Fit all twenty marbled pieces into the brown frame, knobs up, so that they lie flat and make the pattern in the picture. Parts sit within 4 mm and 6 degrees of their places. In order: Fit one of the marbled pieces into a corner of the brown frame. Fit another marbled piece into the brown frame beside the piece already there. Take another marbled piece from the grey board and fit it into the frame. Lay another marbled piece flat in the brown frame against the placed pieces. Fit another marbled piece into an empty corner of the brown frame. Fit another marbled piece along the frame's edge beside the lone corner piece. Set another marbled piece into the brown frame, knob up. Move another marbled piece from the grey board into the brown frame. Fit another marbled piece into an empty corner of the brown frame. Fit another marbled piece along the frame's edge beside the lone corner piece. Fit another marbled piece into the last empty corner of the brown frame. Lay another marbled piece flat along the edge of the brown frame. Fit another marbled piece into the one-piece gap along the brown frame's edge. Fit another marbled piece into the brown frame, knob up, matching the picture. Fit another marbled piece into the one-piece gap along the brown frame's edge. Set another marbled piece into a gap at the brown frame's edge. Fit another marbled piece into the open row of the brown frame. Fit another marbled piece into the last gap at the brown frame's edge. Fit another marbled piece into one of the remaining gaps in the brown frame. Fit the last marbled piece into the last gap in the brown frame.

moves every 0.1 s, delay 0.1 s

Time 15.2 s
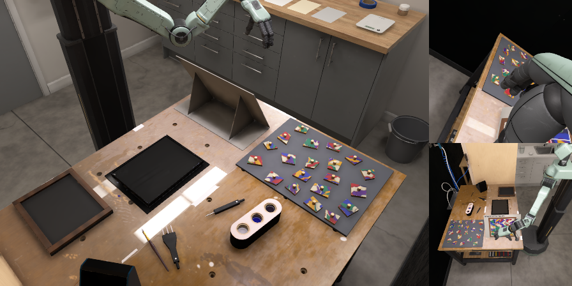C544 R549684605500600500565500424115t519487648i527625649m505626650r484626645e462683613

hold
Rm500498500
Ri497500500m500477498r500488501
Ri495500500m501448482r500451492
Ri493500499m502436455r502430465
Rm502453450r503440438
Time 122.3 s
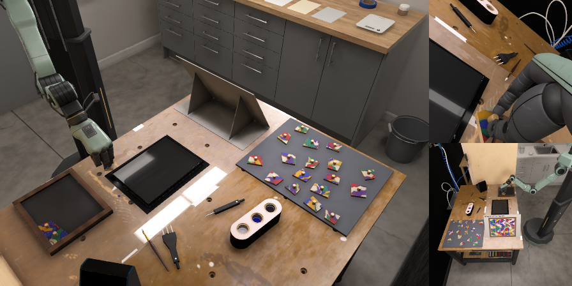C544 R409723454500600500573500432000t520542649i521569651m508553587r487548577e340704534

B533501527
B531501525
B529501522
R499500500 B526501520
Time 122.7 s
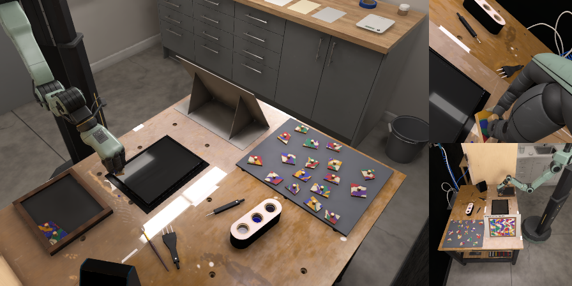C544 R418723449500600500579500438000t520542649i521569651m508553587r487548577e342704523

B523500518
R499499500 B520500515
B518500515
B515500514
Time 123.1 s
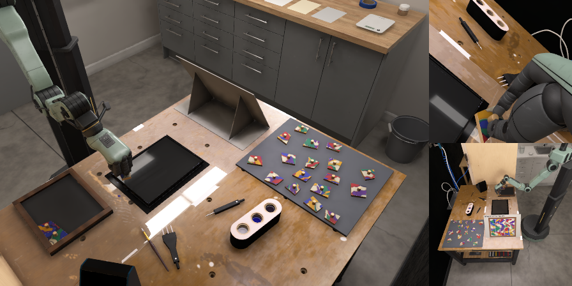C544 R424723445500600500582500443000t520542649i521569651m508553587r487548577e344704515

B513500512
B510500509
B507500507
B504500505
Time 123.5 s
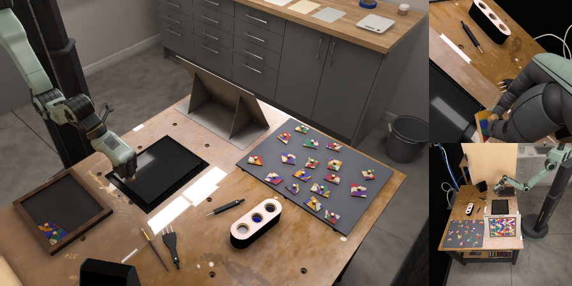C544 R427723443500600500583500445000t520542649i521569651m508553587r487548577e346704511

hold
hold
hold
hold
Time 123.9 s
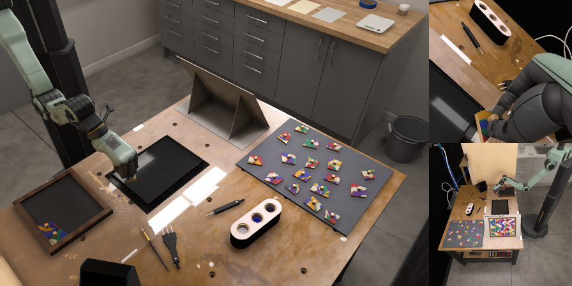C544 R427723443500600500584500445000t520542649i521569651m508553587r487548577e346704511

hold
hold
R490501490500497500500
R478503479500494500500
R464506468500492500500
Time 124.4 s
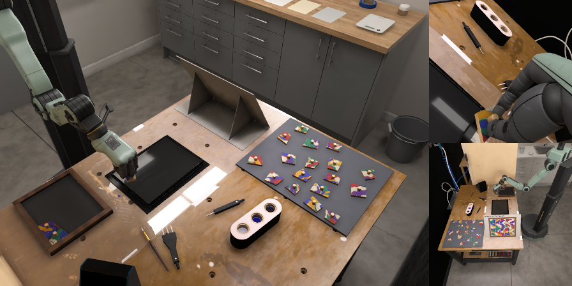C544 R425723440500600500585500448000t520542649i521569651m508553587r487548577e344704509

R453509461500490500500
R448511460500488500500
R448512463500488500500
R447515466500489500500
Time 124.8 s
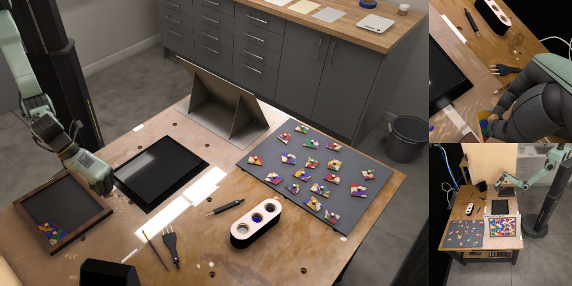C544 R404728424500600500593500463000t520542649i521569651m508553587r487548577e334702499

R447519469500489500500
R452524474500490500500
R461527480500493500500
R478528490500496501500
